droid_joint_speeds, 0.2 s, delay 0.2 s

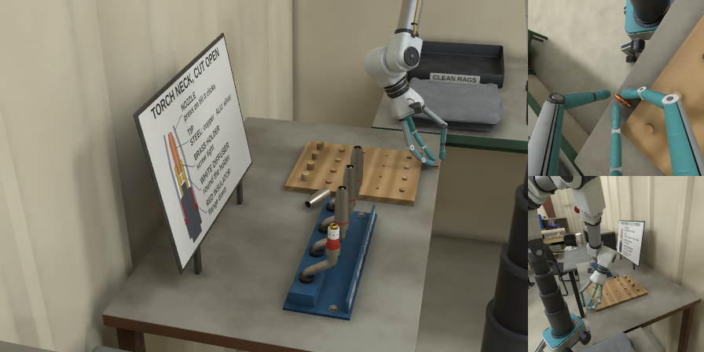R joints 40 97 -106 128 80 -51 55, 35 -422 25, -44 25 -86, 75 -42 -51, 21, tips 0 -17 199, 14 8 199, -14 8 199. Torso joints 501. Base. Camera 831 1052 869, -20 -86 -48, -97 24 -2

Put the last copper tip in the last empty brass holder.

[-0.01, -0.03, -0.01, -0.02, -0.01, 0.02, 0.01, 0.88, 0.000, 0.000, 0.000, 0.000, 0.000, 0.000, 0.000, 0.000, 0.000, 0.000, 0.000, 0.000, 0.00]
